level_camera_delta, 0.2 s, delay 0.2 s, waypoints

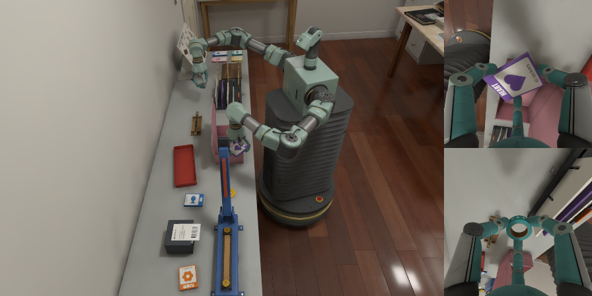R -195 1014 1627, 4 99 -12, 99 -5 -9, 39, tips 0 -25 146, 25 14 146, -24 14 146. L 2 1048 1077, 0 100 4, -73 2 -69, 77, tips 0 45 147, 41 -24 146, -40 -24 146. Base. Camera 1175, -5 69 72, 100 7 0

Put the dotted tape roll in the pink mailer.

R501500500500501500485t500509497i487493496m512493496 L488504542498538500485t500495499i484504497m516504497 B500500500
